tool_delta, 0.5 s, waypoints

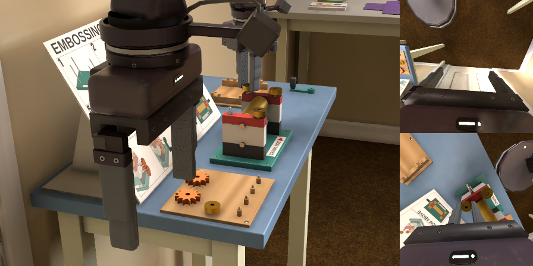R 90 369 1127, 0 100 0, 63 0 -78, 23. L -42 241 436, 0 100 0, -36 0 -93, 110. Base. Camera 484, -1 39 92, 100 2 0

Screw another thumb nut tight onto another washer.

R499500500500500619492 L500501500 B500500500
